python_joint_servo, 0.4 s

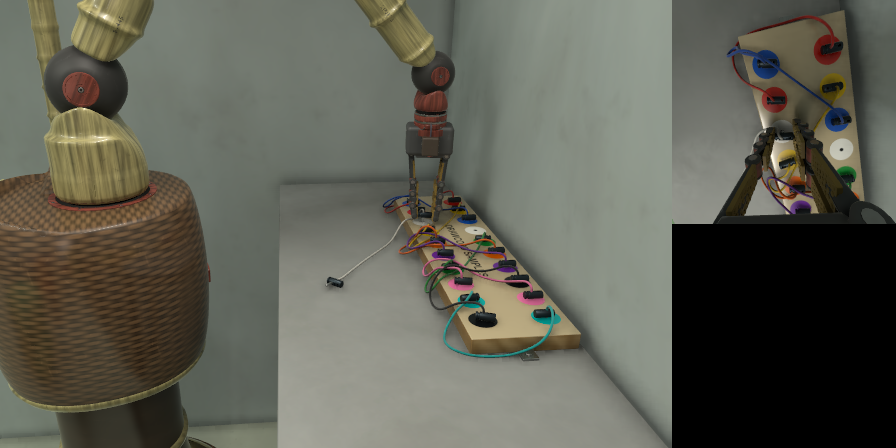R joints 8 29 27 84 3 40 107, 648 -81 55, 2 3 -100, 89 -46 0, 28. Torso joints 203. Base. Camera 56 -1056 475, 35 86 -37, 93 -37 0
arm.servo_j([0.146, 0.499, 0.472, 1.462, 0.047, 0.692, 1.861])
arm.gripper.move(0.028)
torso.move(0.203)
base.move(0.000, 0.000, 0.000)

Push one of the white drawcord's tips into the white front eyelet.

arm.servo_j([0.135, 0.515, 0.474, 1.455, 0.009, 0.696, 1.903])
arm.gripper.move(0.019)
base.move(0.000, 0.000, 0.001)
